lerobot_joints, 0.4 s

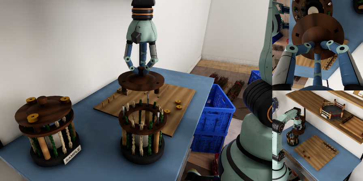R joints -20 -9 103 -4 75 33, 341 112 1071, 1 0 -100, 98 -20 1, 19, tips 0 -16 146, 15 8 146, -16 9 146. Torso joints 154. Base. Camera 103 558 1258, 44 -77 -47, -87 -50 0
{"j1.pos": -20.1, "j2.pos": -9.0, "j3.pos": 103.0, "j4.pos": -4.2, "j5.pos": 75.1, "j6.pos": 32.5, "grip.pos": 13, "thumb_x.pos": 0.0, "thumb_y.pos": -16.4, "thumb_z.pos": 146.0, "index_x.pos": 14.8, "index_y.pos": 8.4, "index_z.pos": 146.1, "middle_x.pos": -16.4, "middle_y.pos": 9.3, "middle_z.pos": 146.0, "t1.pos": 154.3, "forward.pos": 0.0, "left.pos": 0.0, "turn_left.pos": 0.0}

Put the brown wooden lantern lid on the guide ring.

{"j1.pos": -31.8, "j2.pos": -9.9, "j3.pos": 105.4, "j4.pos": -6.0, "j5.pos": 75.0, "j6.pos": 55.3, "grip.pos": 3, "thumb_x.pos": 0.0, "thumb_y.pos": 3.6, "thumb_z.pos": 135.0, "index_x.pos": -9.8, "index_y.pos": -5.3, "index_z.pos": 128.5, "middle_x.pos": 7.8, "middle_y.pos": -6.4, "middle_z.pos": 129.0, "t1.pos": 154.3, "forward.pos": 0.0, "left.pos": 0.0, "turn_left.pos": 0.0}
